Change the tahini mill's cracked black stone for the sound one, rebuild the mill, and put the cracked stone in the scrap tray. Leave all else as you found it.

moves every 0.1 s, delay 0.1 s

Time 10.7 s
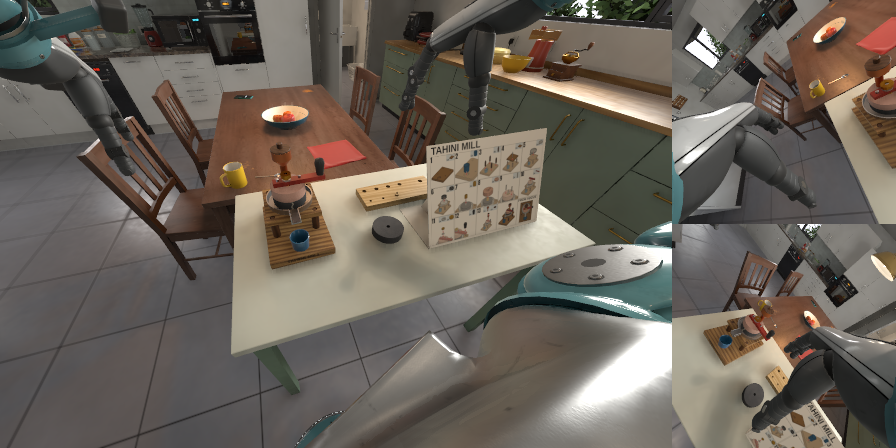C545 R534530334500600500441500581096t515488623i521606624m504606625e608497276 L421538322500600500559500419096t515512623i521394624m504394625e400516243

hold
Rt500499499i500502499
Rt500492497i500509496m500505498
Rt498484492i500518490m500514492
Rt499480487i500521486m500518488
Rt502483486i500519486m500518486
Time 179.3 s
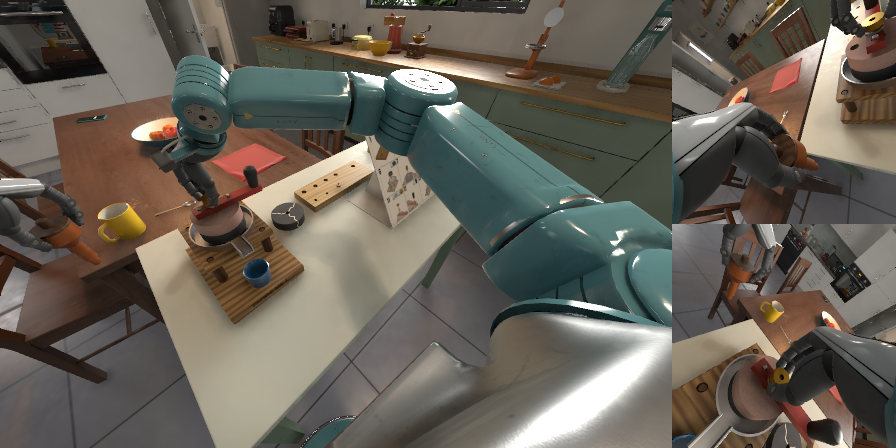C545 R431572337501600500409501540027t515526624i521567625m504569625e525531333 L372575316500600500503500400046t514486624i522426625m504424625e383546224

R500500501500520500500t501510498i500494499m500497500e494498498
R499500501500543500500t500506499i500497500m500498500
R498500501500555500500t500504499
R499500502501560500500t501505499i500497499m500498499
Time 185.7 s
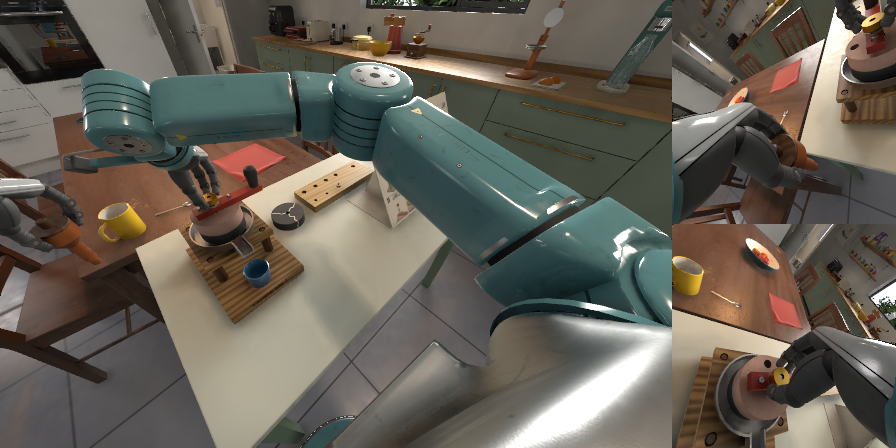C545 R430572338501600500451501587030t516525624i521569625m504571625e515527328 L372575316500600500503500400046t514486624i521426625m504424625e383546224

R501499499499445501500t500501500i500499500m500499500
R501500500499454501500t500505499i500497499m500498499
R500499501500467501500t500502500i500501500m500496500
Ri500498500m500499500
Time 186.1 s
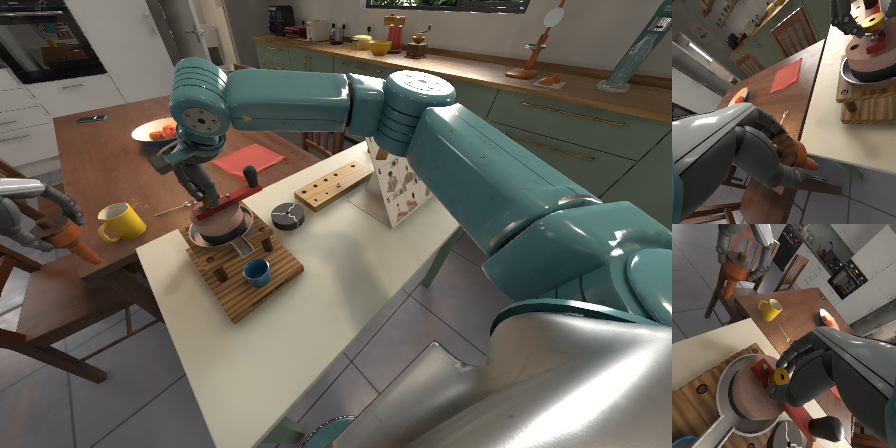C545 R431572337501600500409501542026t515527624i521567625m504569625e525532333 L372575316500600500503500400046t515486624i521426625m504424625e383546224

R499500500500514500500t500505500i499496500m500498500e494501498
R499501500499539500500t500505499
R499500500500554500500t500503499i500498499
R499500501501559499500t501504499i500498499
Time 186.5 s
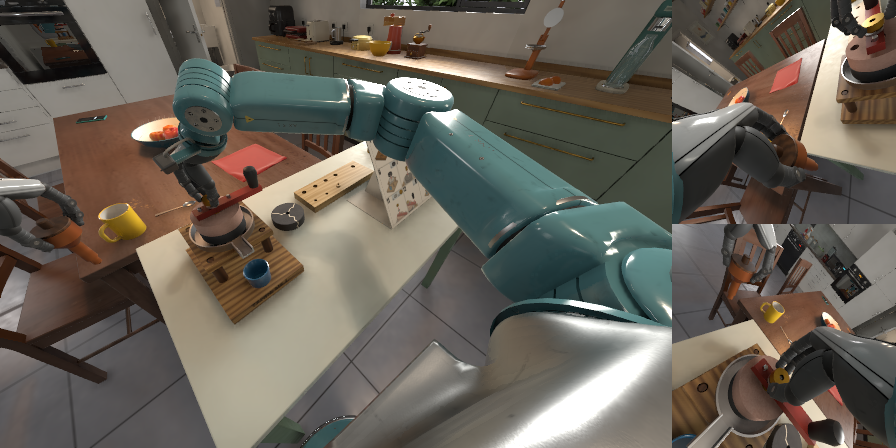C545 R430573338501600499432501574024t515528624i521566625m504568625e519530331 L371575316500600500503500400046t515486624i521426625m504424625e383546224

R499500502501561500500t501504499i500496499m501498499
R499500502501561500500t501506499m501497499
R500500501501557499500t502507498i500496499
R500500500501550499500t501506498m500498499
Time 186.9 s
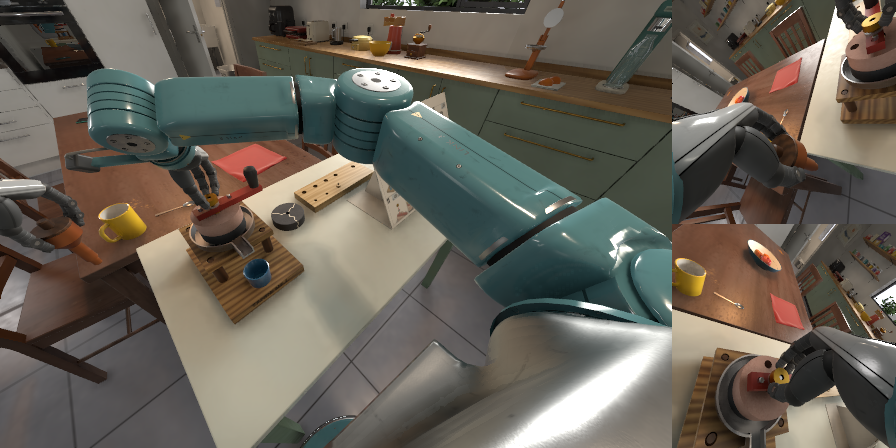C545 R430573338500600499512501599024t515528624i521565625m504568625e500528319 L372575316500600500503500400046t515486624i521426625m504424625e384546224

R501500500501536500500t501502500i500499500m500499500
R501499500501522500500t500499500i499500500m500501500
R501500500500496500500t500498500i500501500m500501500
R500500499500471500500t500498500i500502500m500502500
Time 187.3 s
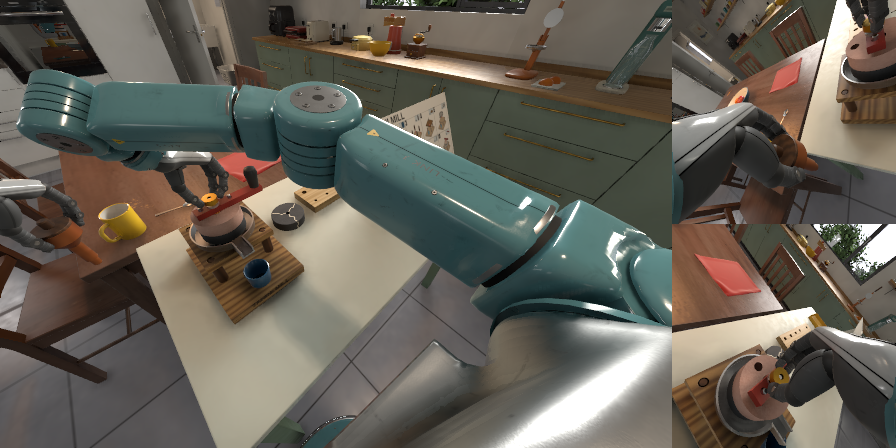C545 R430573338501600500546500589025t515527624i521567625m504569625e492529311 L372575316500600500503500400046t515486624i521426625m504424625e384546224

R500500499500455500500t500497500m500502500
R500500499499446500500i500501500
R500500499499441500500
R501499499499439501500i500502500
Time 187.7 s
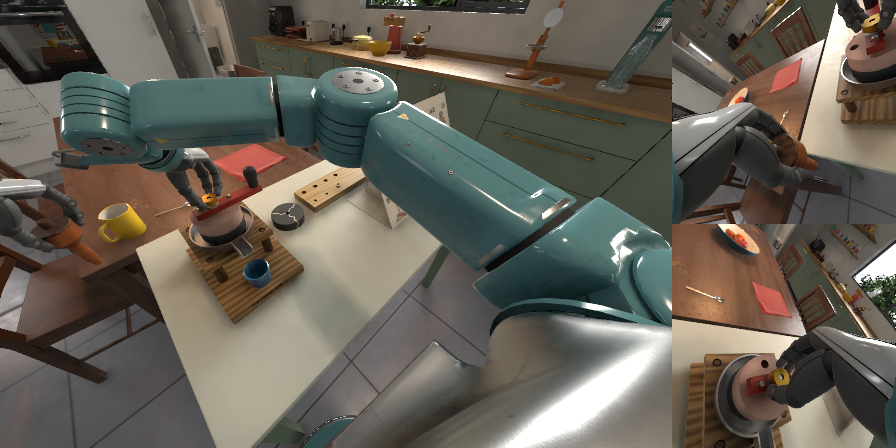C545 R430573338501600500480500598030t515525624i522568625m504571625e510527326 L371575316500600500503500400046t515486624i521426625m504424625e384546224

R502500499499441501500t500502501i499497500m500496500
R501500499499447501500t500503501m500495500
R500499500499455501500i500497500
R500499500499468501500t500502499m500500499
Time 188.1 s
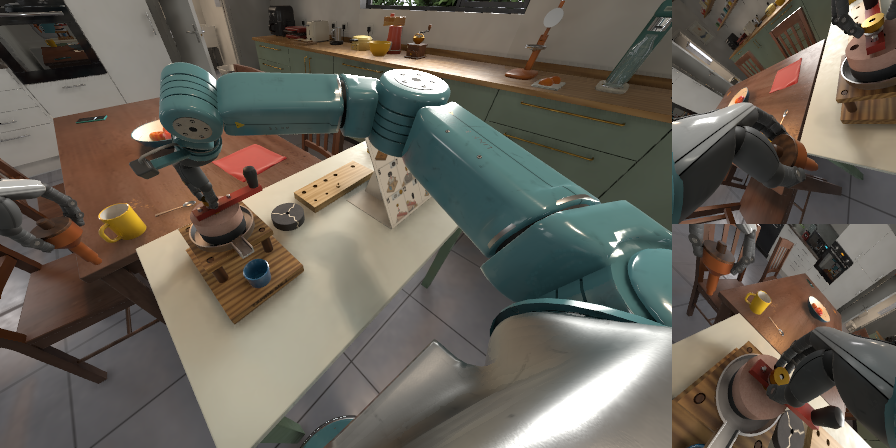C545 R430573337501600500415501553026t515526624i521567625m504568625e524531332 L371575316500600500503500400046t515486624i521426625m504424625e383546224

R500499500500488500500t500506498i500497499m500500499
R500500500500517499500t501509498i500496499m500499499e493499498
R499500500500541500500t500504499i500498499m500499500
R499500501500555500500i500498500m500497500
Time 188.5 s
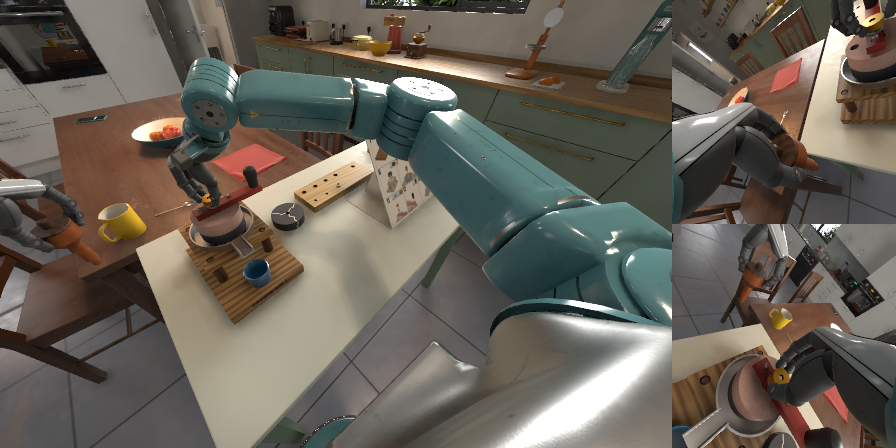C545 R431572337501600499420501560024t515528624i521565625m504568625e523531332 L372575316500600500503500400046t515486624i521426625m504424625e383546224

R499500501501560500500t501504499i499497499
R499500502501561500500t501506499i499496499m500496499
R499500502501561499500t501507499i499495499
R500500501501556499500t502508499i500495499
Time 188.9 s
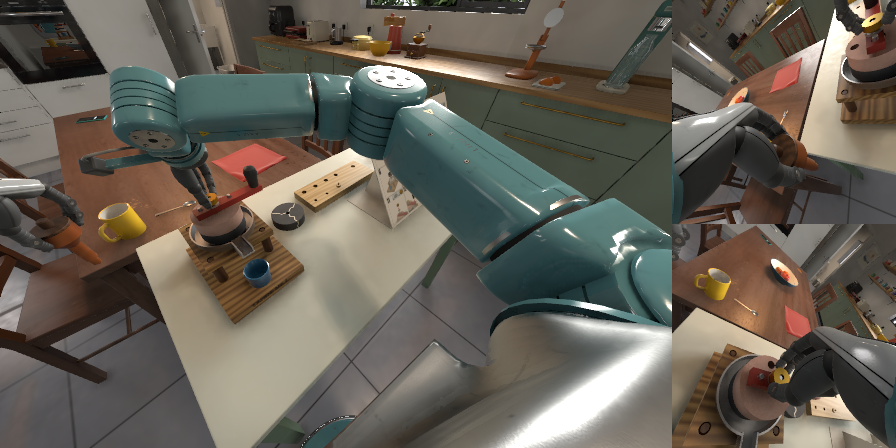C545 R430572338500600499494501600023t515528624i521565625m504567625e504527322 L372575316500600500503500400046t515486624i521426625m504424625e383546224

R501500500501548499500t501507498i500496499m500498499
R501500500501535500500t500502500i500498500m500499500
R501500499500520500500t500499500i499500500m500501500
R500500499500494500500t500498500i500501500m500501500
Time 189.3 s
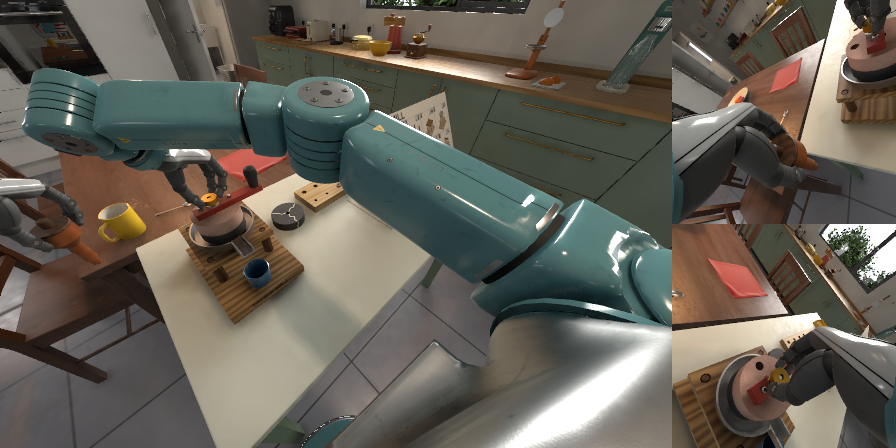C545 R430572338500600500546500589025t515528624i521566625m504568625e491528310 L372575316500600500503500400046t515486624i521426625m504424625e384546224

R500500499500469500500t500497500i500502500m500502500
R501500499500453500500t500497500m500502500
R500500499499445500500i500502499
R500500499499441500500t500498500
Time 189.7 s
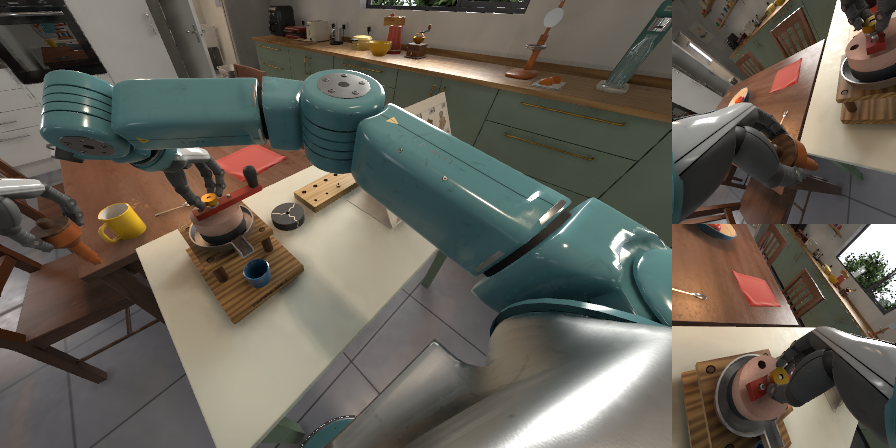C545 R430573338501600500488500599029t515525624i521568625m504570625e506527322 L372575316500600500502500400046t515486624i521426625m504424625e383546224

R501500499499439501500
R502500499499441501500t500503500i500497501m500495500
R501499499499447501500t500504500i500498501
R500499500500456501500i500497501
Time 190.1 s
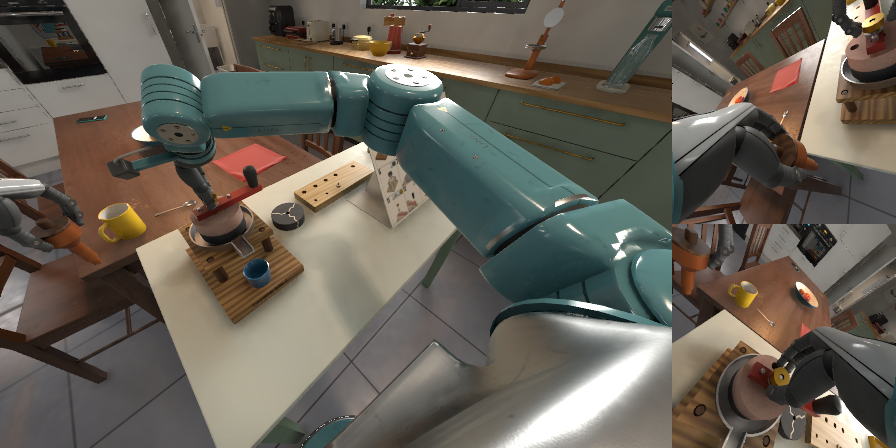C545 R431573337501600500424501565028t515525624i521568625m504569625e523530332 L372575316500600500503500400046t515486624i521426625m504424625e383546224

R500499500500470501500t500501500i500500499m500500499
R500500500500483500500t501505499i500498499m501499499
R500500500499492500500t501509498i499496499m501498499
Rt500505499i500498500m500498500
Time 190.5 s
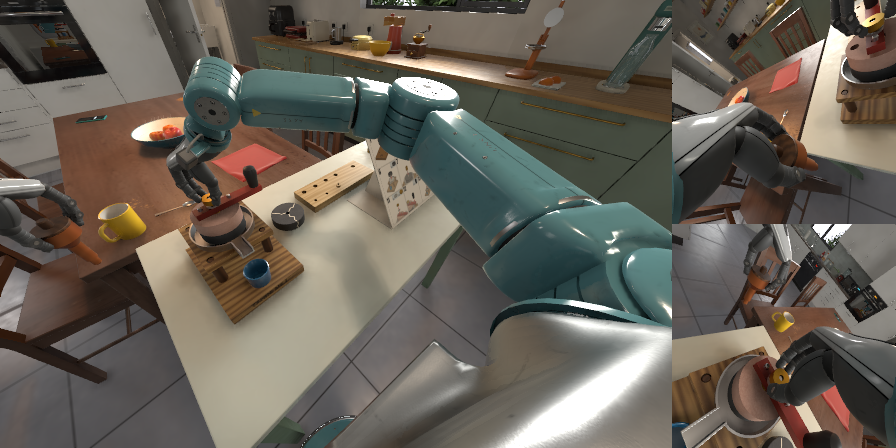C545 R431572337501600500405500531025t516527624i521566625m504568625e526532333 L372575316500600500503500400046t515486624i521426625m504424625e383546224

Ri500498500m500497500
Rt500505499m500497499
R500500501500502500500t500506499 Lt503472494
R500501500500518499500t500507498i500497499m500496499e494498498
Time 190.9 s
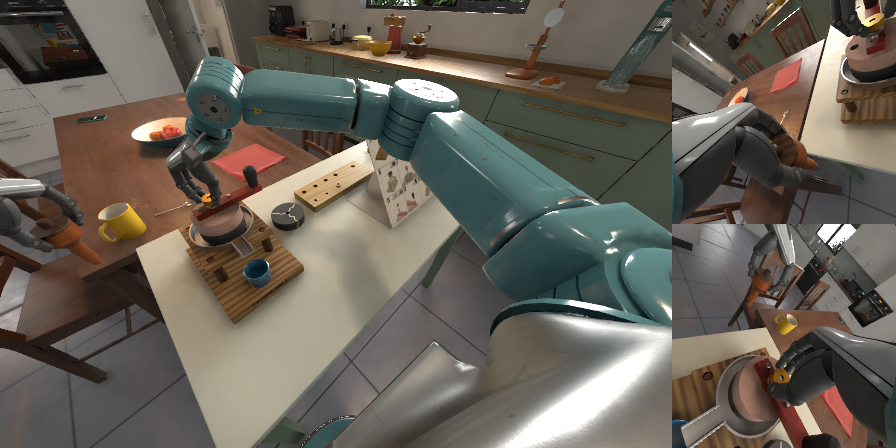C545 R431572337500600499405500531023t516528624i521565625m504567625e526533333 L372575316500600500503500400046t515486624i521426625m504424625e383546224

R499501500500538499500m500497499
R499500501501551500500
R499500501501558500500t500507498i499496499m500496499
R499500501500561500500t500508498m500495499
